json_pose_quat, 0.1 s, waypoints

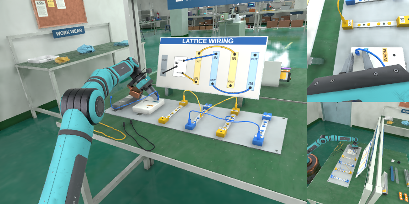R 1044 37 52, 1 -63 -77, -100 -2 0, 26. Camera -28 -393 503, 85 36 -39, 35 -93 -9
{"arm": {"position": [1.044, 0.037, 0.052], "rotation": [0.237, 0.672, -0.659, 0.239], "gripper": 0.026}}

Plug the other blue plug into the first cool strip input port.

{"arm": {"position": [1.044, 0.062, 0.077], "rotation": [0.204, 0.679, -0.674, 0.208]}}
